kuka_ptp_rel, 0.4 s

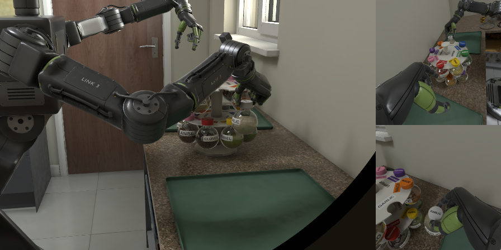R joints 63 27 -45 80 67 -66 38, 621 -66 221, -10 55 -83, 99 17 0, 21, tips 15 21 124, 14 70 125, 7 45 63, -10 42 56, -22 41 51. L joints 104 57 -85 53 127 -95 -39, 513 379 340, -26 -22 -94, -64 77 0, 48, tips 15 -4 124, 15 -89 126, 7 -43 74, -10 -40 66, -22 -39 59. Torso joints 448. Base. Camera 264 -1141 489, 16 94 -29, 99 -17 0

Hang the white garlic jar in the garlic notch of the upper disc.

R: PTP_REL {A1 2.15, A2 -3.02, A3 -0.46, A4 4.69, A5 1.93, A6 -4.12, A7 1.45}
R: GRIP(6.3)
L: PTP_REL {A1 -0.01, A2 -0.08, A3 -0.01, A4 -0.08, A5 -0.01, A6 0.00, A7 0.00}
